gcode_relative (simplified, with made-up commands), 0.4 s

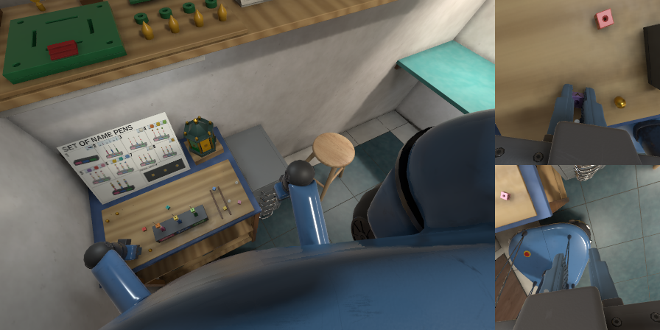R 312 -250 198, 10 0 -100, 0 -100 0, 28. L 364 352 25, 17 -6 -98, -33 -94 0, 14. Base. Camera 93 -23 927, 47 -18 -87, -35 -94 0

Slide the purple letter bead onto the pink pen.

T2 G91 G1 X3.5 Y-11.0 Z38.0 A0.0 B0.1 C3.0 S9.7
